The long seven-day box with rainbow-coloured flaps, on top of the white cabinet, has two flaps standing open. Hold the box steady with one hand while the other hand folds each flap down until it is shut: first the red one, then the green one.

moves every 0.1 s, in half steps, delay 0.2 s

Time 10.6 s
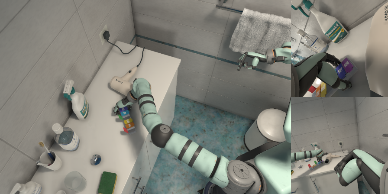C560 R582735412431551448435490576000t518537568i515540604m505537563e692751414 L447795396492600497592509538049t513492605i518430606m504431605e496737336

Lt500502500i500506500m500500499
Lt501491498i500507498m500504498
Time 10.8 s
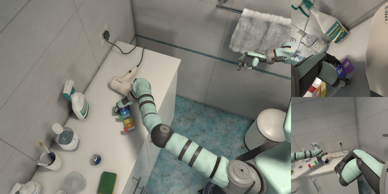C560 R582735412431551448435490576000t518537568i515540604m505537563e692751414 L447795395492600497592509538037t513487605i518437606m503437606e496737336

Lt501480495i499514496m500508497
R501498498 L504494497t503469491i499518494m500510497
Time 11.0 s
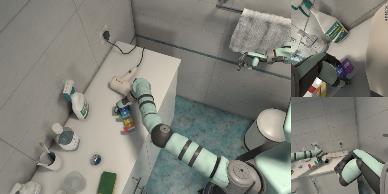C560 R582735412431551448435490576000t518537568i515540604m505537563e692751414 L447795395492600497592509538037t513488605i518439606m504437605e496737336

R492502494503502499500 L508486497500492500500
R481506488504504496500 L513478497500482500500t503470491i500519495m500511498e520486528
